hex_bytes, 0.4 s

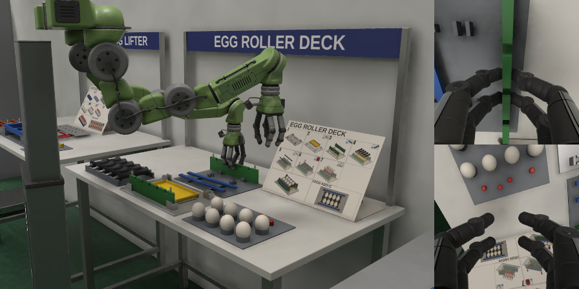R 168 323 1432, 0 100 0, -43 0 90, 30, tips 18 -23 146, 18 23 147, -18 23 147, -18 -23 147. L 70 524 1850, -1 100 0, 76 1 65, 4, tips 18 10 146, 18 -10 147, -18 -10 147, -18 10 147. Base. Camera 1434, 0 23 97, 100 0 0

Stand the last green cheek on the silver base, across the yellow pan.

800800800800800800C0F80080080080080080080080080080080080080067F5EE800800800FFF8007BF7CF80086D79980087578F80078F799800800800
